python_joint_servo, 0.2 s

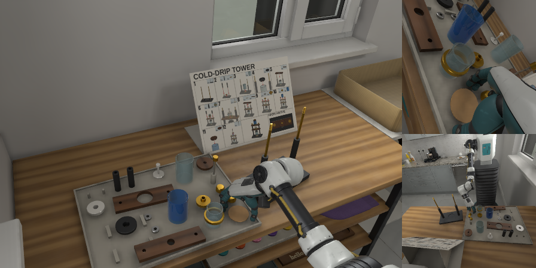R joints 30 0 74 22 -73 -37, 583 -171 25, 0 -1 -100, 81 59 -1, 74, tips 15 2 124, 24 91 125, 7 91 125, -10 41 66, -21 39 60. Torso joints 372. Base. Camera 23 262 825, 71 -37 -60, -44 -90 4
arm.servo_j([0.518, 0.007, 1.297, 0.380, -1.271, -0.652])
arm.gripper.move(0.074)
arm.move_thumb(0.015, 0.002, 0.124)
arm.move_index(0.024, 0.091, 0.125)
arm.move_middle(0.007, 0.091, 0.125)
arm.move_ring(-0.010, 0.041, 0.066)
arm.move_little(-0.021, 0.039, 0.060)
torso.move(0.372)
base.move(0.000, 0.000, 0.000)

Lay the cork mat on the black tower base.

arm.servo_j([0.519, 0.007, 1.294, 0.380, -1.267, -0.654])
arm.move_index(0.023, 0.092, 0.125)
arm.move_middle(0.007, 0.092, 0.125)
arm.move_little(-0.022, 0.039, 0.060)
base.move(0.000, 0.000, -0.001)
